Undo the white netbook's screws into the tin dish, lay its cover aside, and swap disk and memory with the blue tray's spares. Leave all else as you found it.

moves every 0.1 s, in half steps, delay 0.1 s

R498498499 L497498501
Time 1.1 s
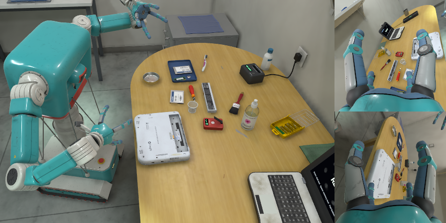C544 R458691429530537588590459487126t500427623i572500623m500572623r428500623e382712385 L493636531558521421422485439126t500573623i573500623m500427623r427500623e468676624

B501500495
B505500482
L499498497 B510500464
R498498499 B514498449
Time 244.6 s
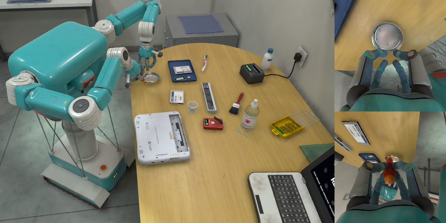C544 R476697514533582547437482576017t500484622i514500622m500514622r484500622e437668421 L485709554500600500514500401022t500518623i517500623m500483623r483500623e489654627

R487500529521522506500i470509478m505464469r530509479
R489502530521522506500i470509479m505464470r530509479 L507510498
R489502530521522506500i470509479m505464470r530509479 L517528496
R489504528523522507500i470509478m505464469r530509479 L522538493
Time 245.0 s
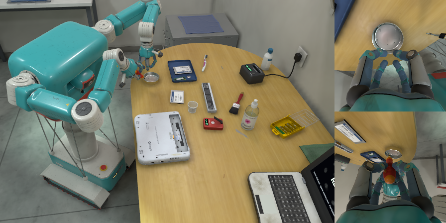C544 R474697521538575554451467581017t500484622i514500622m500514622r484500622e438672423 L485710554500600500514500401022t500518623i517500623m500483623r483500623e489654627

R491504531523520507500i470509478m505464469r530509479 L517538494
R494508532521516508500i470509478m505464469r530509479 L510536495
R499512532517514506500i470509479m505464470r530509479 L506532500
R504516529511512504500i470509479m505464470r530509479 L502528501
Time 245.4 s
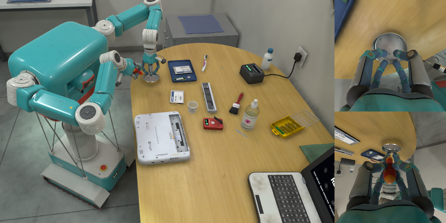C544 R472699527542568560465452580017t500484622i514500622m500514622r484500622e439679426 L489719553500600500514500401022t500518623i518500623m500483623r483500623e492659625

R505516526507506503500i470509479m505464470r530509479 L500526500
R509516521i470509478m505464470r530509479 L497518501
R510516519i470509478m505464470r530509479
R513516518i470509478m505464470r530509479
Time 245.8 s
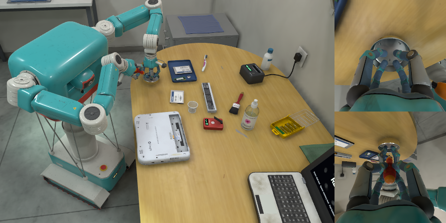C544 R473703533544566562471446579017t500484622i514500622m500514622r484500622e440684430 L490725553500600500514500401022t500518623i518500623m500483623r483500623e492661625

R513516518500502500500i470509479m505464470r530509479
R508510512i470509479m505464470r530509479
Ri470509478m505464470r530509479
Ri470509478m505464470r530509479
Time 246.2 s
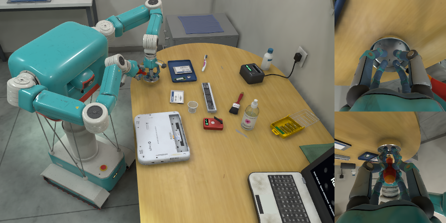C544 R476706536544566561471446579017t500484622i514500622m500514622r484500622e441686433 L490725553500600500514500401022t500518623i518500623m500483623r483500623e492661625

Ri470509478m505464470r530509479
R500498500i470509478m505464470r530509479
R501506503i470509478m505464470r530509479
R502516505i470509478m505464470r530509479
R503520510i470509478m505464470r530509479
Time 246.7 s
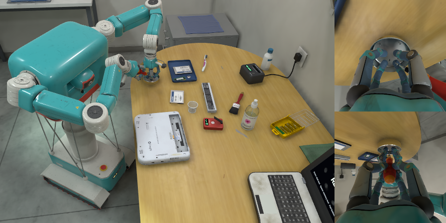C544 R476707536544566561471446579017t500484622i514500622m500514622r484500622e441686434 L490725553500600500514500401022t500518623i518500623m500483623r483500623e492661625

R507518511i470509478m505464470r530509479
R510516514i470509478m505464470r530509479
R510514514i470509478m505464470r530509479
R507508511i470509478m505464470r530509479
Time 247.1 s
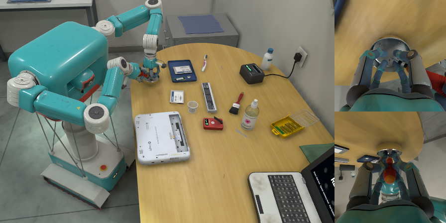C544 R478712539544566561471446579017t500484622i514500622m500514622r484500622e441689436 L490725553500600500514500401022t500518623i518500623m500483623r483500623e492661625

R502502505i470509478m505464470r530509479
Ri470509478m505464470r530509479
Ri470509478m505464470r530509479
Ri470509478m505464470r530509479 Lt500498500i499500500m500501500r501500500
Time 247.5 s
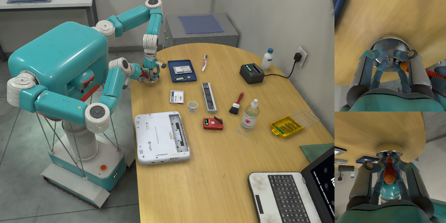C544 R479713540544566561471446579017t500484622i514500622m500514622r484500622e441690437 L490725553500600500514500401022t500518623i518500623m500483623r483500623e492661625

Ri470509478m505464470r530509479 Lt500495500i496500500m500505500r504500500
Ri470509478m505464470r530509479 Lt500495500
Ri470509478m505464470r530509479 Lt500495500i496500500m500505500r504500500
Ri470509478m505464470r530509479 Lt500495500i495500500m500505500r504500500
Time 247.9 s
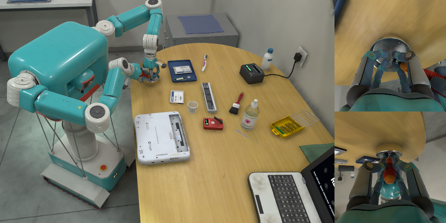C544 R479713540544566561471446579017t500484622i514500622m500514622r484500622e441690437 L490725553500600500514500401014t500514623i515500623m500486623r486500623e492661625

Ri470509478m505464470r530509479 Lm500505500r504500500
Ri470509478m505464470r530509479 Lt500500499i495500500m500505500r504500500
Ri470509478m505464470r530509479 Li495500500m500506500r499500500
Ri470509478m505464470r530509479 Li495500500m500502500r499500500
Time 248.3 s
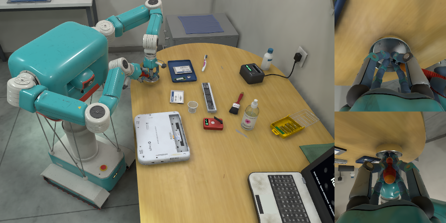C544 R479713540544566561471446579017t500484622i514500622m500514622r484500622e441690437 L490725553500600500514500401007t500512624i510500623m500491624r489500623e492661625

Ri470509478m505464470r530509479 Li495500500m500500499
Ri470509478m505464470r530509479 Lt500498499i498500499m500503498r503500499
Rt500523485i470509478m505464470r531509479 Li500500499
Ri470509478m505464470r531509479
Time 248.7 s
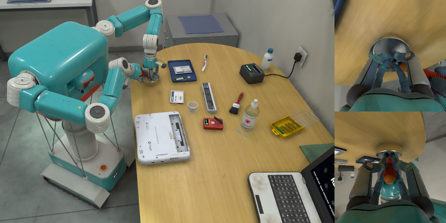C544 R479713540544566561471446579017t500484622i514500622m500514622r484500622e441690437 L490725553500600500514500401007t500512623i507500624m500492623r488500623e492661625

Ri470509478m505464470r531509478 Li499500499r502500499
Ri470509478m505464470r531509478
Ri470509478m505464470r530509478
Ri470509478m505464470r530509479
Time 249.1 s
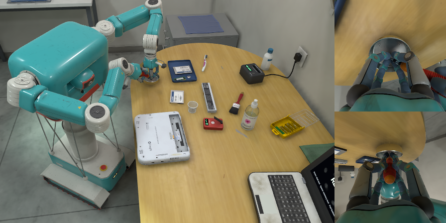C544 R479713540544566561471446579017t500484622i514500622m500514622r484500622e441689437 L490725553500600500514500401006t500512623i508500623m500493623r489500623e492661625

Ri470509478m505464470r530509479
Ri470509478m505464470r531509479
R498496499i470509478m505464470r531509478
R497494497i470509478m505464470r531509478
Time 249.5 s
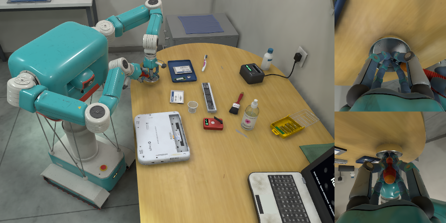C544 R479713540544566561471446579017t500484622i514500622m500514622r484500622e441689437 L490725553500600500514500401006t500512623i508500623m500493623r489500623e492661625

R495492496i470509478m505464470r530509478
R493490495i470509478m505464470r530509478
R494488493i470509478m505464470r531509478
R494488493i470509478m505464470r530509479 Lm500501500
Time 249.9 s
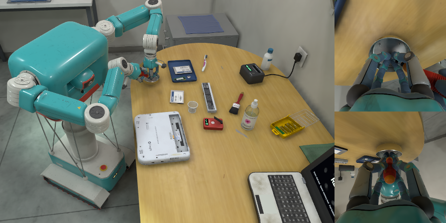C544 R478712539544566561471446579017t500484622i514500622m500514622r484500622e441689436 L490725553500600500514500401004t500511623i507500623m500494623r489500623e492661625

R492490493i470509478m505464470r530509479 Lt500501500i503500500m500496500r500500501
R490488492i470509478m505464470r530509478 Lt500505500i507500500m500492500r496500500
R490486492i470509478m505464470r531509478 Lt500507501i510500500m500489500r493500500
R493486491i470509478m505464470r530509478 Lt500505501
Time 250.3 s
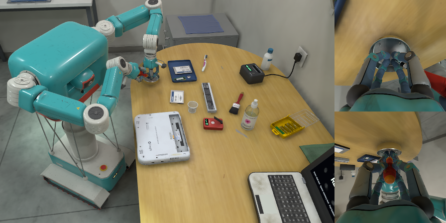C544 R477710537544566561471446579017t500484622i514500622m500514622r484500622e441688435 L490725553500600500514500401011t500514622i511500623m500490623r488500623e492661625

Ri470509478m505464470r530509478
R496496499i470509478m505464470r530509478
Ri470509478m505464470r530509479
Ri470509478m505464470r530509479
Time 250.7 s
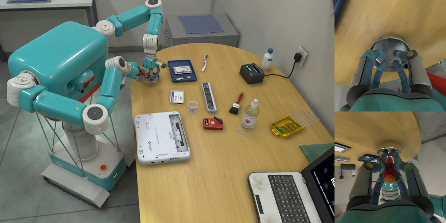C544 R476709536544566561471446579017t500484622i514500622m500514622r484500622e441687433 L490725553500600500514500401022t500517623i517500623m500483623r483500623e492661625

Ri470509478m505464470r530509479
Ri470509478m505464470r530509478
Ri470509478m505464470r530509478
Ri470509478m505464470r530509479
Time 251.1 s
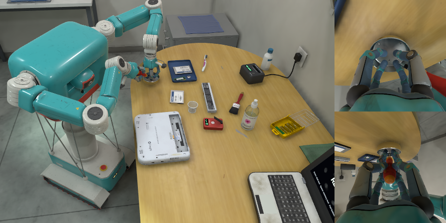C544 R476709536544566561471446579017t500484622i514500622m500514622r484500622e441687433 L490725553500600500514500401022t500518623i518500623m500482623r482500623e492661625

Ri470509478m505464470r530509479
R498496499i470509478m505464470r530509479
R497492497i470509478m505464470r530509478
R493486491i470509478m505464470r530509478
R484476481i470509478m505464470r530509479
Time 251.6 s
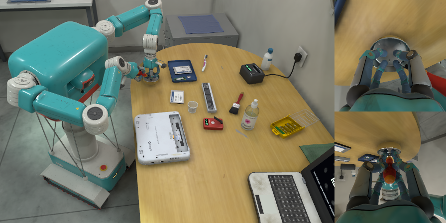C544 R476709536544566561471446579017t500484622i514500622m500514622r484500622e441687433 L490725553500600500514500401022t500518623i518500623m500482623r482500623e492661625

R478466473501502503500i470509478m505464470r530509479
R481458461506518519500i470509478m505464470r530509479e493474472
R486454452511536538500i470509478m505464470r530509478
R493458450515548551500i470509478m505464470r530509478
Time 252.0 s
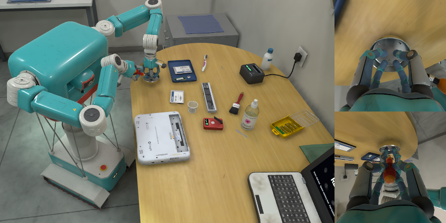C544 R473702530544567560479443579017t500484622i514500622m500514622r484500622e439684428 L490725553500600500514500401022t500518623i518500623m500482623r482500623e492662625

R500464455516556555500i470509478m505464470r530509479
R504470456516562555500i470509478m505464470r530509479
R504472456514564552500i470509478m505464470r530509478
R504478455513566550500i470509478m505465470r530509478
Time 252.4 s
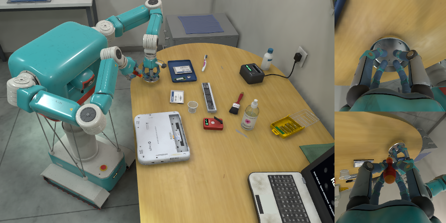C544 R472695519538577551534437570017t500484622i514500622m500514622r484500622e439679426 L490725553500600500514500401022t500518623i518500623m500482623r482500623e492662625

R505482453511568549500i470509478m505465470r530509478
R506488451510568547500i470509478m505464470r530509479
R506492451510570547500i470509478m505464470r530509479
R506496451507572543500i470509478m505465470r530509478
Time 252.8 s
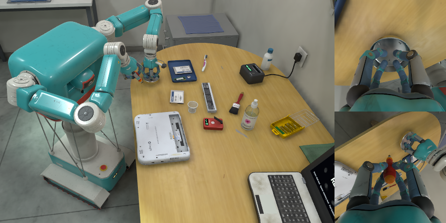C544 R474692509531586540582455535017t500484622i514500622m500514622r484500622e439676424 L490725553500600500514500401022t500518623i518500623m500482623r482500623e492662625

R506496451504574540500i470509478m505465470r530509478
R504496448503576537500i470509478m505465470r530509478
R504498448501576537500i470509478m505465470r530509478
R506498451498578533500i470509478m505465470r530509478e492462486
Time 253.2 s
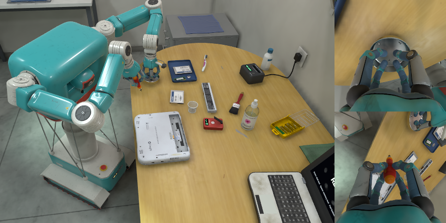C544 R475691497522593528597483482017t500484622i514500622m500514622r484500622e438674422 L490725553500600500514500401022t500518623i518500623m500482623r482500623e492662625

R506498451495580530500i470509478m505465470r530509479e489450483
R504496450494580528500i470509478m505465470r530509479e487444484
R504498450495580526500i470509478m505465470r530509478e486450486
R506496449492582522500i470509478m505465470r530509478e485454488
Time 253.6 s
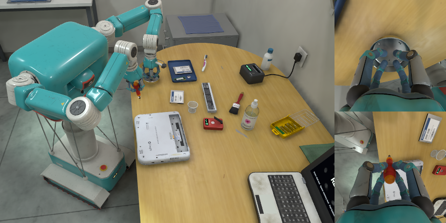C544 R477692486512598515572501431017t500484622i514500622m500514622r484500622e436664419 L490725553500600500514500401022t500518623i518500623m500482623r482500623e492662625

R506498451490582520500i470509478m505465471r530509479e488454493
R505502453487580517500i470509478m505465471r530509479e488458498
R505510453486576514500i470509478m505465470r530509478e488462498
R503526469490552509500i470509478m505465470r530509478e491484495
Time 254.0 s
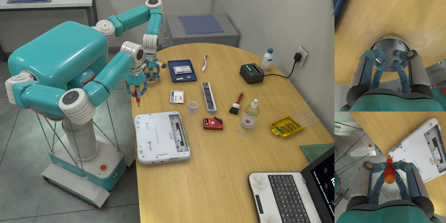C544 R478692474503600503519502402017t500484622i514500622m500514622r484500622e433655417 L490725553500600500514500401022t500518623i518500623m500482623r482500623e492661625

R500536487495522502500i470509478m505465471r530509479
R499530497i470509478m505465471r530509479
R497512501500500500500i470509478m505465471r530509479
Ri470509478m505465471r530509479
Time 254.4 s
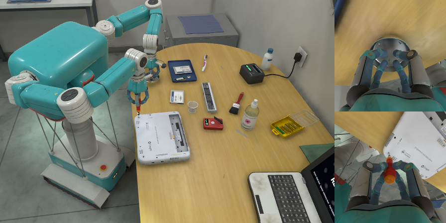C544 R479699470500600497495497400017t500484622i514500622m500514622r484500622e432654416 L490725553500600500514500401022t500518623i518500623m500482623r482500623e492661625

Ri470509478m505465471r530509479
Ri470509478m505465471r530509479
R499498504i470509478m505465471r530509479
R498502506i470509478m505465471r530509479
Ri470509478m505465471r530509479
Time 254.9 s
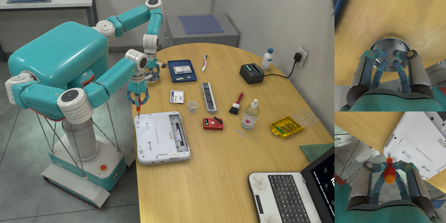C544 R479699470500600498495498400017t500484622i514500622m500514622r484500622e432654416 L490725553500600500514500401022t500518623i518500623m500482623r482500623e492662625

R499500502i470509478m505465471r530509479
Ri470509478m505465471r530509479
Ri470509478m505465471r530509479
Ri470509478m505465471r530509479
Ri470509478m505465471r530509479
Ri470509478m505465471r530509479
R497500501i470509478m505465471r530509479
R498502499i470509478m505465471r530509479
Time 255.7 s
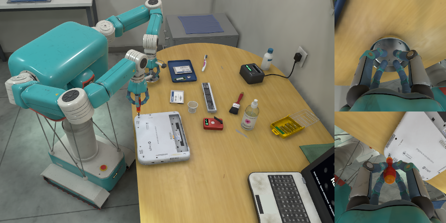C544 R479700470500600498495498400017t500484622i514500622m500514622r484500622e432655417 L490725553500600500514500401022t500518623i518500623m500482623r482500623e492662625

R498504499i470509478m505465471r530509479
R500506500500496500500i470509478m505465471r530509479
R499504502500456500500i470509478m505465471r530509479
R499504502500410500500t500526482i467508473m505462465r534509474
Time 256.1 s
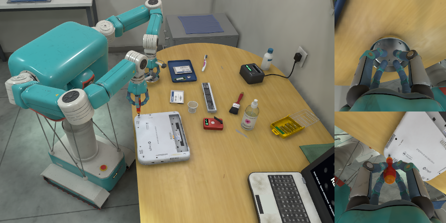C544 R479701470500600498496498400017t500484622i514500622m500514622r484500622e432655417 L490725553500600500514500401022t500518623i518500623m500482623r482500623e492661625

R499504502500388500500t500528480i464507469m504460461r537508470 L500498500
R497502503500382500500t500530476i461506464m504458457r540507465
R497502503500380500500i461507464m504460461r540507465e500512496
R497502501501380498500i461507464m505461464r540507465
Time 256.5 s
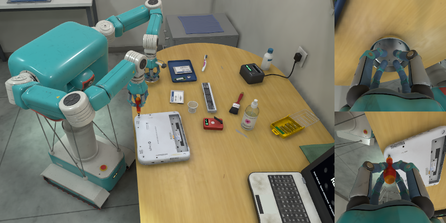C544 R479701471501600498564498423016t500484622i514500622m500514622r484500622e433658416 L490725553500600500514500401022t500518623i518500623m500482623r482500623e492662625

R497502501501380498500i461507464m505462465r539507465
R497502501498380499500i461507464m505461464r540507465
R497502503498380499500i461507464m504460463r540507465e502508501
R496502500500380500500i461507464m504460463r540507465
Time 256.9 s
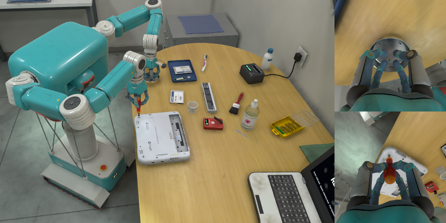C544 R479701471502600500600498500016t500485621i514500622m500515622r484500622e433661416 L490725553500600500514500401022t500518623i518500623m500482623r482500623e492662625

R496502499500380500500i461507464m504460463r540507465
R496502499500380500500t500530477i461507464m505461464r540507465
R497502501500380500500i461507464m505461464r540507465
R498502499501380498500i461507464m505461464r540507465e501510498
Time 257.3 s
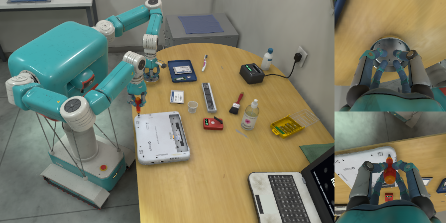C544 R478701471502600501564498576016t500485621i514500622m500515622r484500622e433663415 L490725553500600500514500401022t500518623i518500623m500482623r482500623e492661625

R498502499501378498500i461507464m504460463r540507465e498488499
R498502499500380500500i461507464m504460463r540507465
R498502499498380499500i461507464m504460463r540508465e501498503
R498502499501382498500t500527480i464508469m505463469r537508470
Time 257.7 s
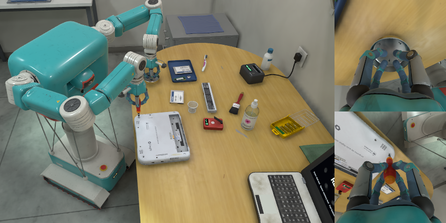C544 R478701471500600502482498598016t500485621i514500622m500515622r484500622e433662415 L490725553500600500514500401022t500518623i518500623m500482623r482500623e492661625

R498502499501380498500t500530477i461507465m505461464r540508465e500498500
R498502499500380500500i461507464m504460461r540508464e499486502
R500502500498380499500i461507464m504460461r540508464
R501502498501380498500i461507465m505461464r540508465
